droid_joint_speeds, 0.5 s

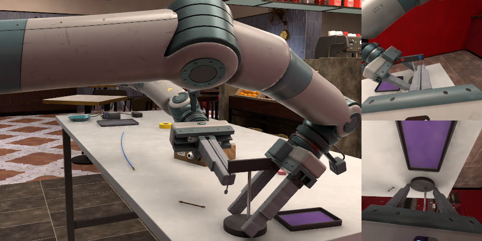R joints 99 19 -132 51 -36 103 -151, 620 -236 20, -66 10 -74, -15 -99 0, 79. L joints 91 17 -106 95 -31 11 117, 595 -218 97, 1 -93 -37, -100 -2 0, 1. Torso joints 626. Camera 314 -841 304, 29 94 -15, 96 -29 0

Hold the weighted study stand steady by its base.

[0.00, 0.00, 0.00, 0.00, 0.00, 0.00, 0.00, 0.50, 0.00, 0.00, 0.00, 0.00, 0.00, 0.00, 0.00, 0.89, 0.000]
